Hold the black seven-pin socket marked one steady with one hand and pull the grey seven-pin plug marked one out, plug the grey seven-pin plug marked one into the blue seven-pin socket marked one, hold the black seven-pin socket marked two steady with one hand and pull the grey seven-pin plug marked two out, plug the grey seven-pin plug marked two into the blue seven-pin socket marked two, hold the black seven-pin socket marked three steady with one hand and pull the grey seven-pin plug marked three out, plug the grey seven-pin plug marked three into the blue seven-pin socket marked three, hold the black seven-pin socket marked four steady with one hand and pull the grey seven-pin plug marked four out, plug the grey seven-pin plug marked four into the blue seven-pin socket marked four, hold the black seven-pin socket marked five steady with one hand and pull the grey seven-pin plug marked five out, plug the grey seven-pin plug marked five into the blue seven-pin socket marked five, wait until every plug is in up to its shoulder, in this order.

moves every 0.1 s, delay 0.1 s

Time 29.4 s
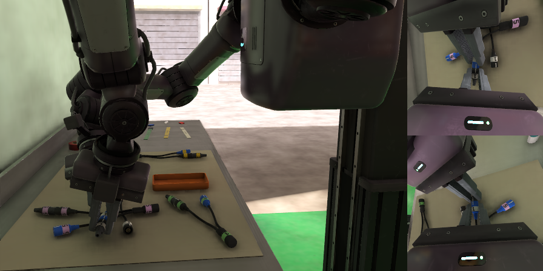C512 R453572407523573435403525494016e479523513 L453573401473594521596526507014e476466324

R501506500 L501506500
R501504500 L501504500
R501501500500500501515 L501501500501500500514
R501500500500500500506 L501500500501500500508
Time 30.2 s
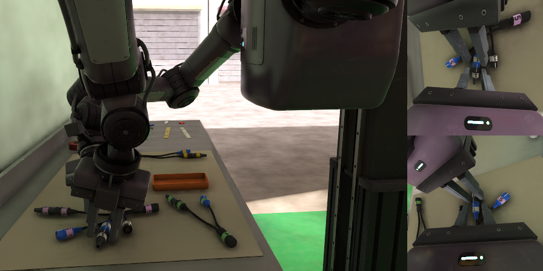C512 R453574407523573435403525494027e479524512 L453576401473594522596526507026e476468324

R501499500500500501500 L501498500
R502495500500500503500 L500495500499500498500
R502492500500500506500 L500492500499500494500
R501489501500500514500 L501489500497500485500
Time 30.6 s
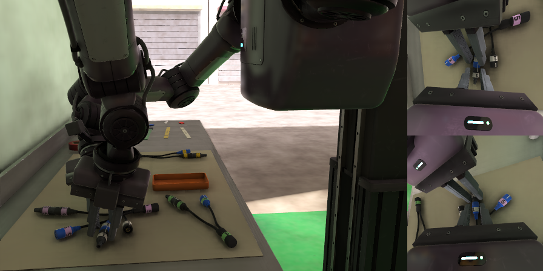C512 R453574407522573435403524494022e480524513 L453576401474594522597525507022e476467324

R500486500499500521507 L503486499496501478506
R500481501499500515500 L502480500497500484500
R501477500 L501476500e502484502
R501475499500500501500 L501476499e504485500
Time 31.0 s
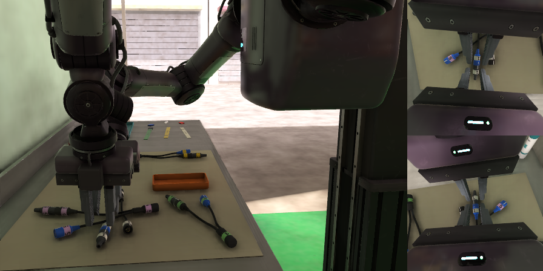C512 R453568408504575435400501494022e483522519 L453569401498598518600501506026e475463327

R501477499 L502477499e505487497
R501483500 L502483499e504491498
R501489500 L500489500
hold
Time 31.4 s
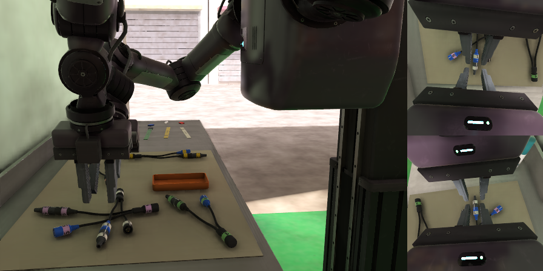C512 R452559407504575434400500494022e480520519 L453560401498598517600501506028e477457326

R501498499 L501498500
hold
hold
R501500500
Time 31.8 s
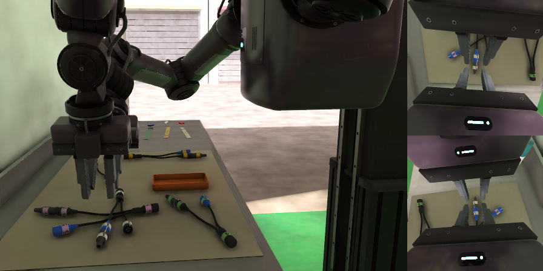C512 R452557407504575434400500494029e480519518 L453558401499598517600500506028e477456326

hold
hold
hold
hold
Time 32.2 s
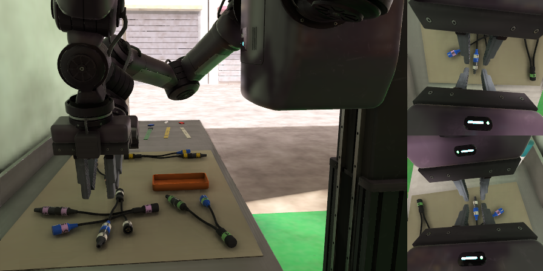C512 R453557407504575434400500494029e480519518 L453558401499598517600500506028e477456326

B499496498
B498488492
B497478486
B496468480
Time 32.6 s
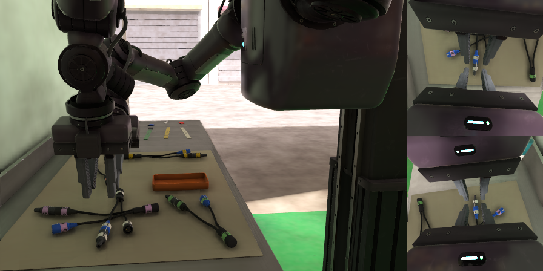C512 R452557410503576435400500495029e481519521 L453558403499598518600500505028e476456329

B495459474
B493452470
B492446466
B491443464
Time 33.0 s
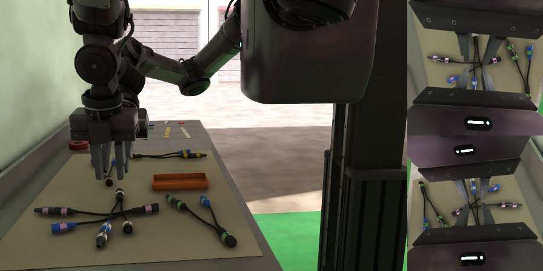C512 R452557431499576435400500501029e489519544 L452558424500598517600500499028e470456353

B491441463
B491440462
B491442463
B492445465
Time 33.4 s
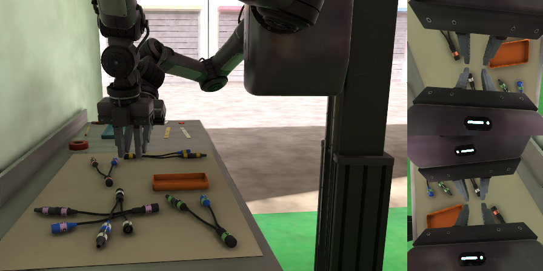C512 R456557473491575435401500514029e505519576 L455558466502598517599500486028e464456388

B492449467
B493455471
B495463476
B496471482
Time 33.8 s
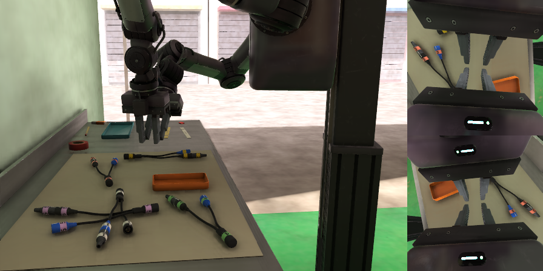C512 R463557506484575436403500524029e522519603 L461558499504599517597500476028e462456420

B498481488
B499491495
hold
hold
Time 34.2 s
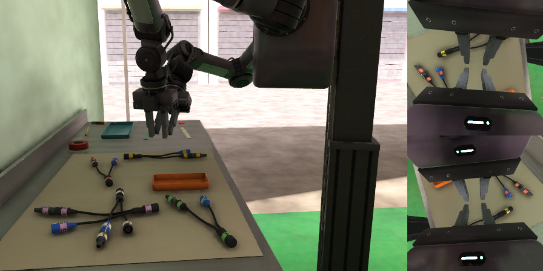C512 R466557519482575437404500528029e529520613 L465558512504599516596500472028e462456433

hold
hold
hold
hold
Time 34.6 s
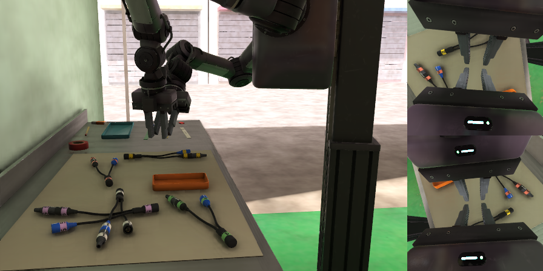C512 R466557517482576437404500528029e529519613 L464558510504598517596500473028e462456433

hold
hold
R501499502502498503500 L499498498501497499500
R501497507504495507500 L497497498501492497500
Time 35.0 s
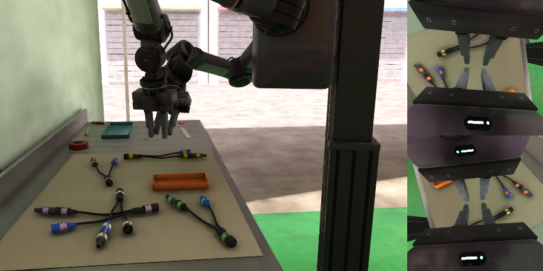C512 R466557518482575437404500528029e529519613 L464558511504598517596500472028e462456433

R501496513508491513500 L493496498501486495500
R501495517512487518500 L488494498501480493500
R503495519514484519500 L486494499501477491500
R505494518515483518500 L486495499501477489500
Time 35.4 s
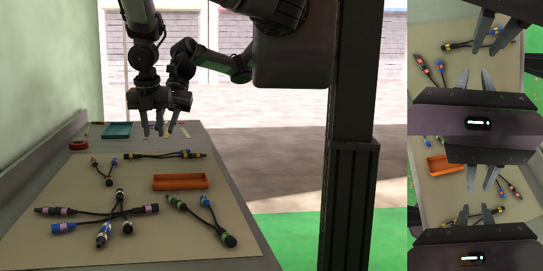C512 R466556522477578442403484517029e531516616 L462557510507598519599495488028e463458429

R507496516517482517500 L487495501500477488500
R509497514518482516500 L488496502499476488500
R511499512518481515500 L490498504497476487500
R513500509518480513500 L493500506496476487500
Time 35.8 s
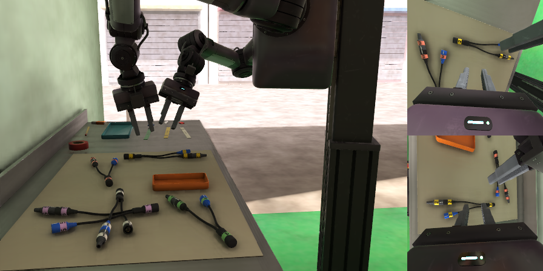C512 R469554531467583455413455479029e533511620 L455555511517595524593476529028e462462426

R515502507518480511500e492487503 L497502508494477487500
R516505504519480510500e486482503 L500503509493477486500
R517507501519479509500e480480500 L505506510491477486500
R519508498519478507500e474480497 L509508511490477486500
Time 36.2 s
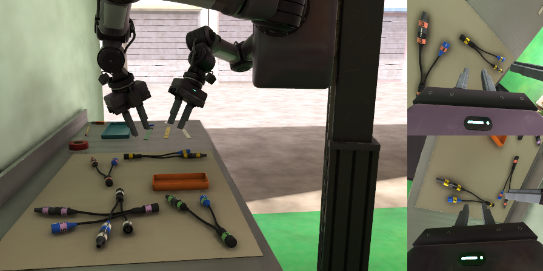C512 R475555534463588469435452442029e530505622 L452555514528593524569463562028e460466431

R520510497519478505500e469479492 L514510512488477486500
R520512495518477503500e465477487 L519511513487477486500
R520514494517477502500e463476482 L524513512485478487500
R520515493517477501500e460477476 L527514511484479488500
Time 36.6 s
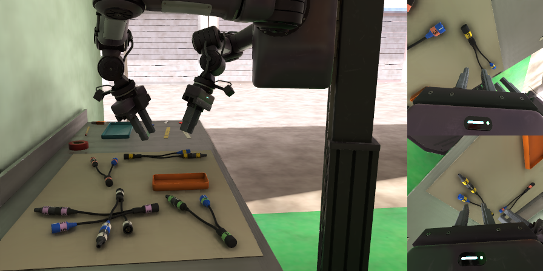C512 R483560533464591481464468412029e517496619 L458560520541589521534464587028e458473440

R519515493516478499500e461479473 L529514511483480489500
R518515495514479498500e469482472 L529514509483482490500
R515513496511482498500e476483476 L526512507485486492500
R512509497508486498500e483485480 L521510505488489495500e502506518
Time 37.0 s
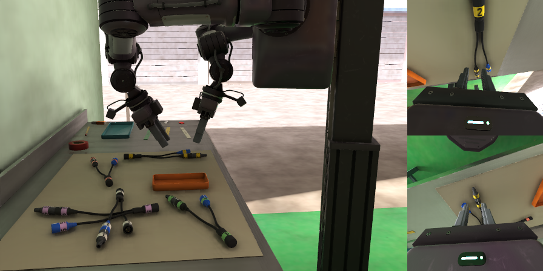C512 R491567531468594492498491400029e501487607 L470567525551585512500486599028e458481450

R508506497505491499500e489489487 L515507503492492497500e501499512
R505504498503495499500e494492492 L509503501496496498500e500497508
Re498496498 L505501499498498499500
hold
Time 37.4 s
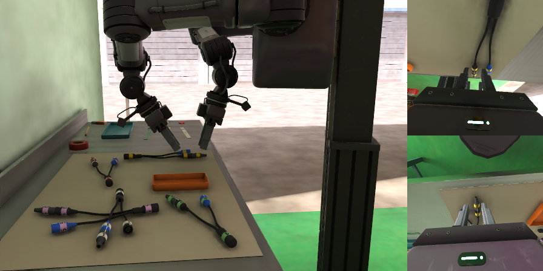C512 R494570530471596496513500401029e495481600 L477570527555583507487500599028e458482455

R501499499500500500500
hold
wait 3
R498500497e499496498 L506500500
R494501495e497492495 L511500501
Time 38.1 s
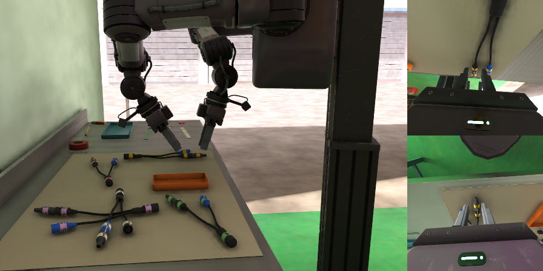C512 R494570530471596496513500401029e495481599 L477570527555583507487500599028e458482455

R491503495e497492496 L514503501
R490506496e499495497 L514506501
R493510498 L510510501
R497511499 L506512500
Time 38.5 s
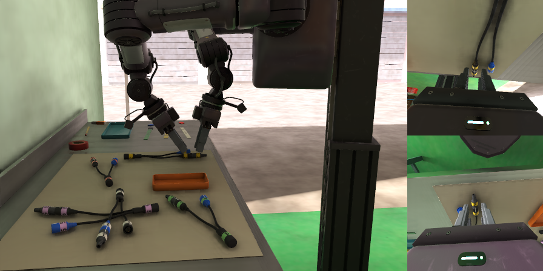C512 R491572529471596496513500401029e493478597 L482572528555583507487500599028e458484455

R500510500 L503510500
R501506500 L501506500
R501502499 L501503499
hold
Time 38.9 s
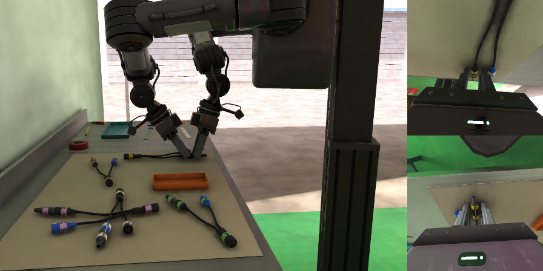C512 R489577529471596496513500401029e493481597 L483576528555583507487500599028e459487456

R501500499
R501500499500500500471 L501499499500500500471
hold
hold
hold
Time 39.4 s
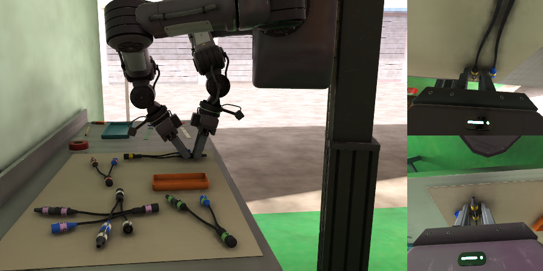C512 R489577528471596496513500401029e493481597 L483576528555583507487500599028e459487456

hold
hold
R502499499
R505499499500499499500
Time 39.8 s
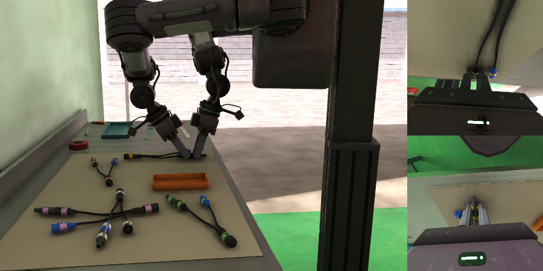C512 R489577529471596496513500401015e493481597 L483576528556583507487500599016e459487456

R508498499500499498500
R511498500500500496500 L499498500
R513498500501500496500
R515499500
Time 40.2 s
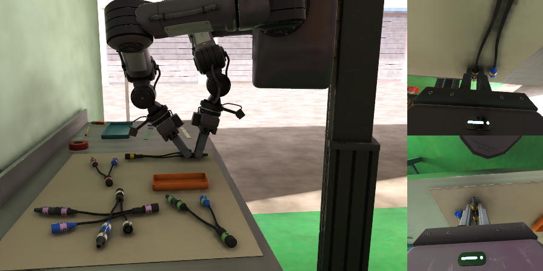C512 R491576529473596496513500401015e493481597 L484576528557582507487500599016e459487456

R516500500500499498500
R516501500499499500500 L493501499
R515502500499499502500 L493501499
L500501499
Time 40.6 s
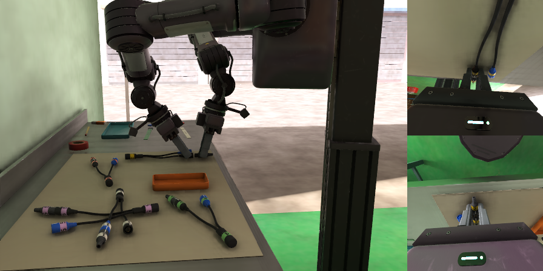C512 R495577529473596496513500401015e493482597 L483576528556583507487500599016e459487456

hold
hold
hold
hold
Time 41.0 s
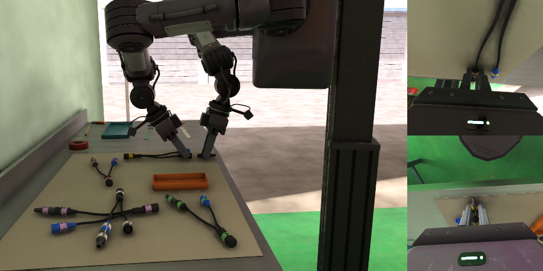C512 R496577529471596496514500401015e493482597 L483576528556583507487500599016e459487456

hold
hold
hold
L501500499500500500515
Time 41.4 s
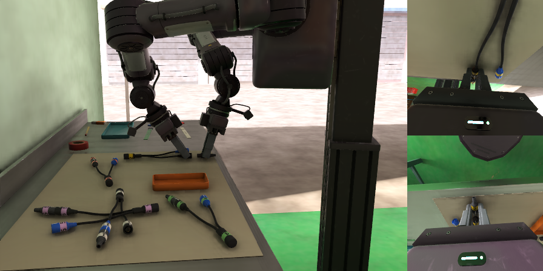C512 R496577529471596496514500401015e493482597 L483576528556583507487500599016e459487456

L501500499500500500513
hold
hold
hold
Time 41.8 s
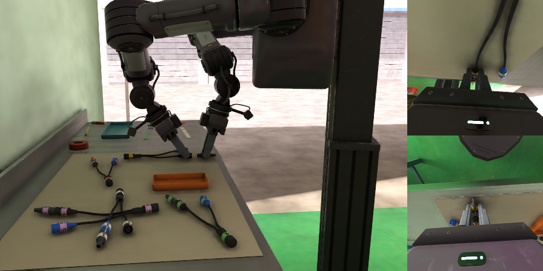C512 R496577529471596496514500401015e493482597 L483576528556583507487500599016e459487456

hold
hold
R501495499 L501496499
R501490500 L501491499
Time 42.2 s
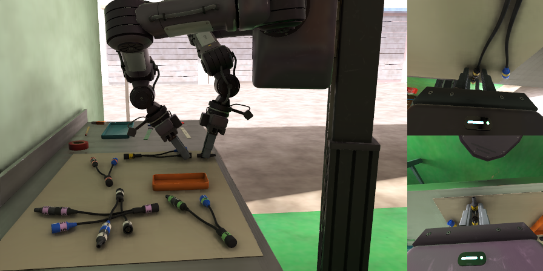C512 R496577529471596496514500401015e493482597 L483577528556583507487500599029e459487456

R502488500 L500488500
R502488502501499500500 L500486501500499500500
R501491509501496500500 L495488506501496500500
R501496518500493500500 L488494511501493500500
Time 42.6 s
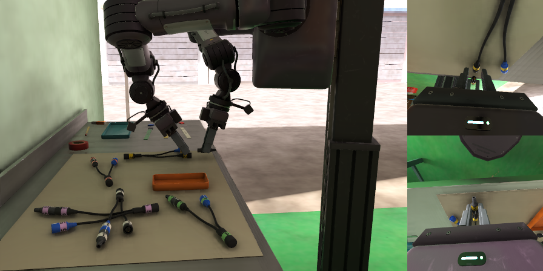C512 R496573530471596496514500401015e493479597 L483573528556583507486500599029e458485455

R501499523499492500500 L485498514500491500500
R501499524499491500500 L485498515500491500500
R502499518500492500500 L488498512500493500500
R502500511500495500500 L493498507500495501500
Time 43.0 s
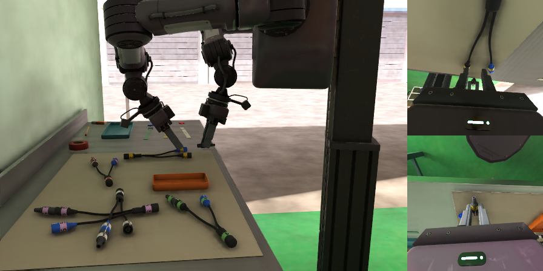C512 R496571538472596493524500403015e506477613 L477570533554583514475500597029e458485456

R501500504 L497499502
R500499500 L499499499
hold
hold
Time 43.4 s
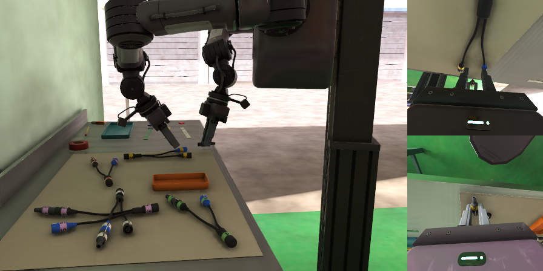C512 R496571543472596490531499405015e512476618 L474570536553583517470500595029e458485456

hold
hold
hold
R498500503499497500500 L502500505500494499500
R495500506498494499500 L503500512500489499500
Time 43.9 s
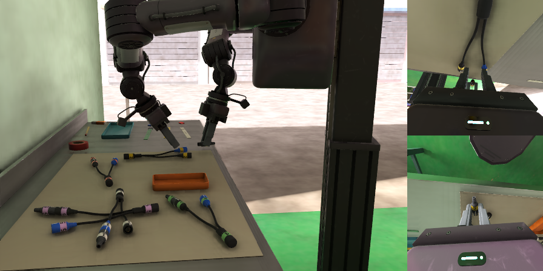C512 R496571543473596490531499405015e512476618 L474570536553583518468500595029e458485456

R494500508497494499500 L505500515500488500500
R493500508497494499500 L507501514500490500500
R493500507497494499500 L509504512500492500500
R493500507497494499500e516495508 L510506510500494500500
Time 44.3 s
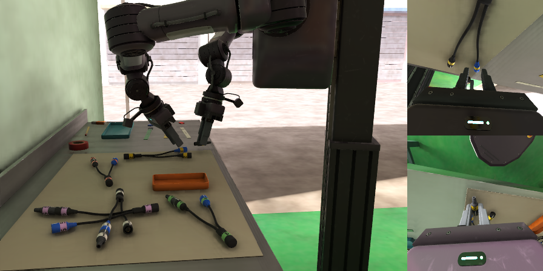C512 R493572547475596484540495409015e523476625 L476571543550583526453501588029e459489455

R493499507497494499500e514495506 L507508505e502505504
R493499506497494499500e513498506 L504511501
R495500505498495499500e509501504 L502510500
R497500504499496499500e506501502 L502508499
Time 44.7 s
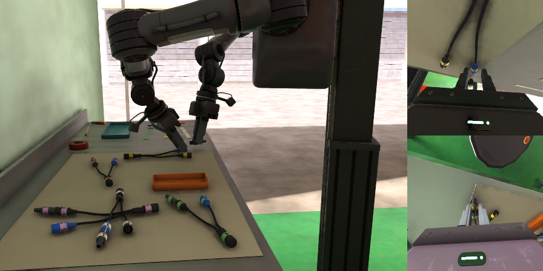C512 R490572550478595478547491412015e530474628 L478574546549583528450501586029e460492456

hold
hold
hold
L501499499501500500471
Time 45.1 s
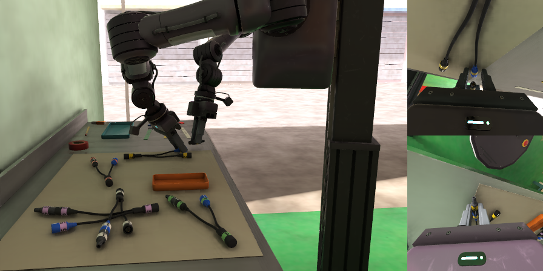C512 R489572551480595476550489414015e532474629 L479577546549583528450501587029e460493457

hold
hold
hold
hold
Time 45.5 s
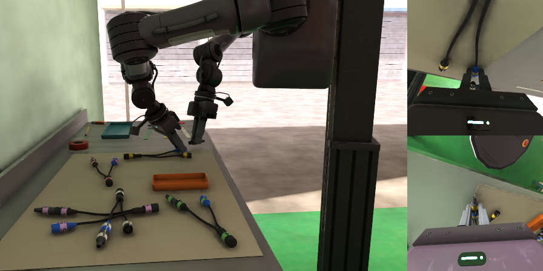C512 R489572551480595476550489414015e532474629 L479576546549583528450500587016e460494457

hold
R500500499 L500499499500500501500
R500502499 L500498499502500502500
R499503498 L501497499504500502500
R499504498 L501496498505500502500
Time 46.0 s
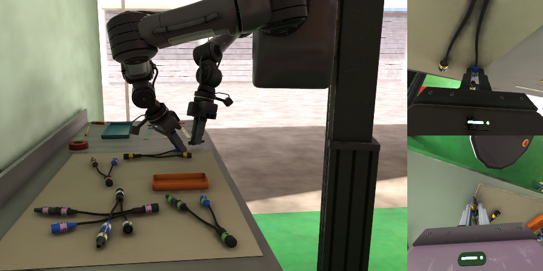C512 R489572551480595476550489414015e531475629 L479576546548583529450499587016e460493456

R498505498 L501496498504500503500
R499505498 L500498499504500502500
R499503498 L501499500503500501500
L501499499502500501500
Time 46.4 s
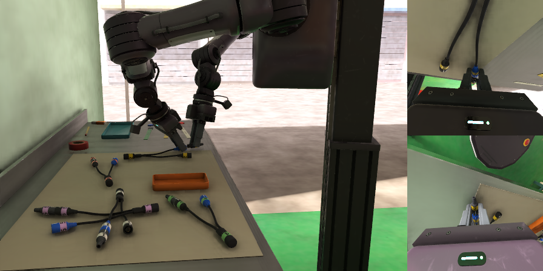C512 R488574550480595477550489414015e529476628 L479575545545583534450492586016e460494451

R500500499
L501499499
R501500499
hold
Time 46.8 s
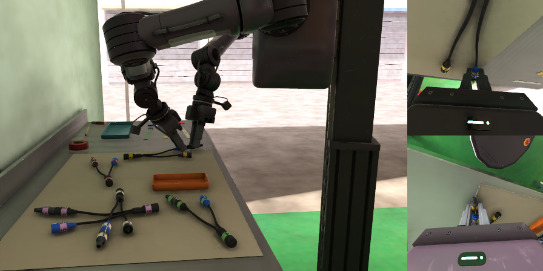C512 R487575550480595476550489414015e529476628 L479575546544582536450489586016e460494450

hold
hold
hold
hold
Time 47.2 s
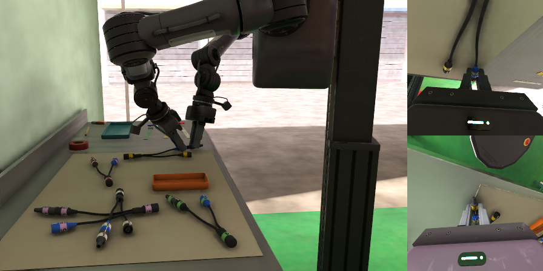C512 R487575550480595476550489414015e529476628 L479575546544582536450489586016e460494450

hold
hold
hold
R499499499
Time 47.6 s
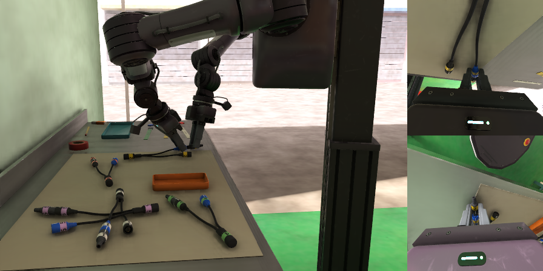C512 R487575550480595476550489414015e529476628 L479575546544582536450489586016e460494450

R498499500501499499500
hold
hold
R500499498
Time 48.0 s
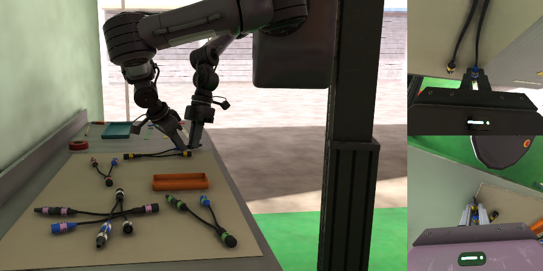C512 R487575551481595477551489414015e528476627 L479575546544582536450489586016e460494450

R499499498
R498500497
R497500497500500501500
R496499497
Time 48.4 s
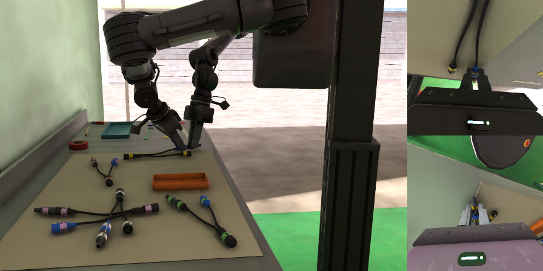C512 R486575550481596477551489415015e527476627 L479575546544582536450489586016e460494450

R497499496500500501500
R497499497
hold
R499499498
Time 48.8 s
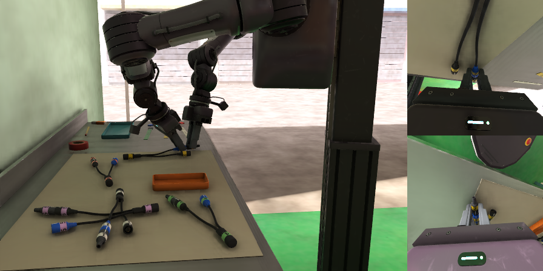C512 R485575549481595477551490415015e526476626 L478575545544583535450490586016e460494450

hold
hold
hold
R497499496499500502500
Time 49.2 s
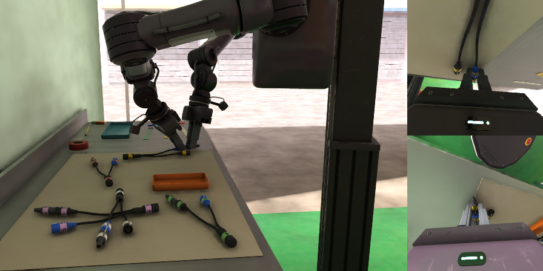C512 R485575549481595477551490415015e526476626 L478575545544583535450490586016e460494450

R494499495498500503500
R491498494498501503500
R490498493498501504500
R489498492498500504500
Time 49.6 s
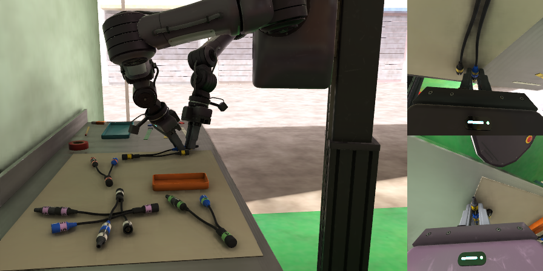C512 R484576549479595476551490414015e526476626 L477575545543583535450490586016e460494450

R489498492498500504500
R488497492
R489497492497500504500
R491497493
